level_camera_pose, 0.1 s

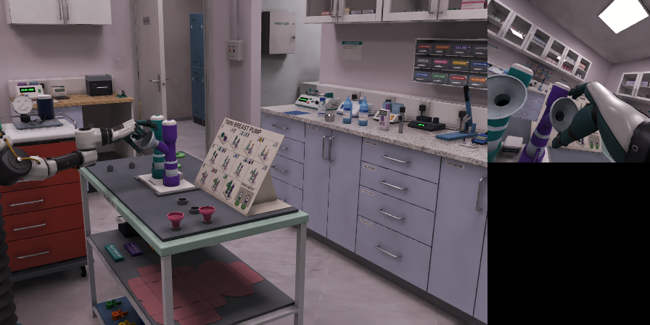R -367 387 1805, 69 56 45, 60 -80 8, 94, tips 15 -8 124, 23 101 126, 7 101 125, -10 41 60, -22 40 55. Base. Camera 613, 0 26 97, 100 0 0
R408597701569556545560420508094t500500500i500500500m500500500r500500500l500500500 B500500500

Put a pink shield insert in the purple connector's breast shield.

R408597701569556545560420508092t500504500i500497500m500497500r500500504l500500503
